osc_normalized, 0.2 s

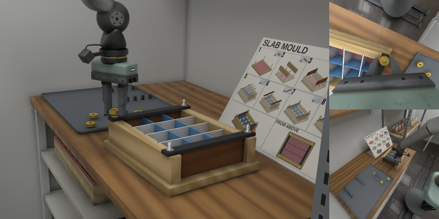R 490 34 108, 0 0 -100, -46 89 0, 34. Base. Camera 128 -878 400, 46 84 -29, 88 -48 2

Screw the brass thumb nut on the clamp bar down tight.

[0.001, 0.004, -0.001, -0.003, -0.001, 0.662, 0.38, 0.000, 0.000, 0.000]
